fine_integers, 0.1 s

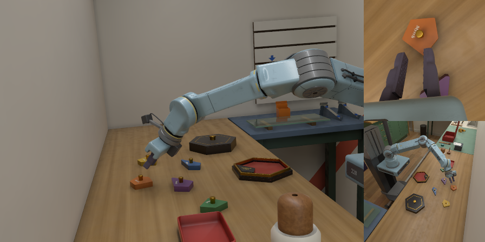R 807 -49 74, 55 -30 -78, -49 -87 -1, 24. Camera 827 1020 404, -10 -97 -20, -99 12 -7
80671,-4930,7417,27247,-7209,9661,2441

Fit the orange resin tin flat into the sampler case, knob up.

81193,-5145,6415,27242,-7224,9731,2440
